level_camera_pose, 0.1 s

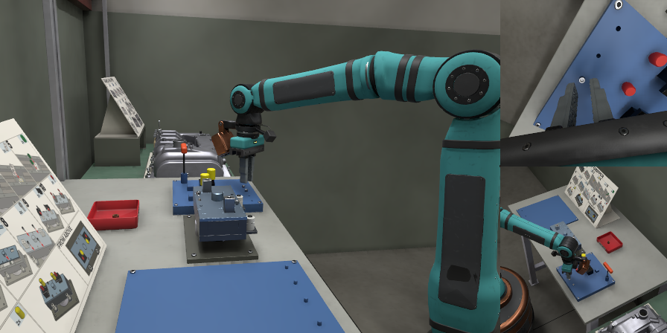R -1 296 1100, 0 100 -1, -53 -1 -85, 18. Camera 1241, 1 23 97, 100 -3 0
R500574525500600499447499415018

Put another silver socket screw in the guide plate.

R500574526500600500449500414018
